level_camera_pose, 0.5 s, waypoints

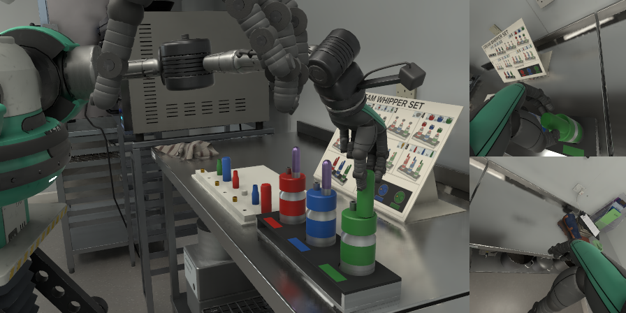R -28 29 287, -1 100 0, 99 1 -13, 96, tips 15 -12 123, 21 106 124, 4 106 125, -13 107 122, -28 104 102. L 207 219 695, 1 100 -1, -59 0 -81, 32, tips 15 -23 124, 24 -70 125, 6 -71 125, -10 -40 66, -21 -39 59. Base. Camera 426, -1 25 97, 100 3 0
R493507322499600500599501487096t500500500i500500500m500500500r500500500l500500500 L552555424501600499441500419032t500500500i500500500m500500500r500500500l500500500 B500500500

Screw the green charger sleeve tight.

L551555424501600500462500407032
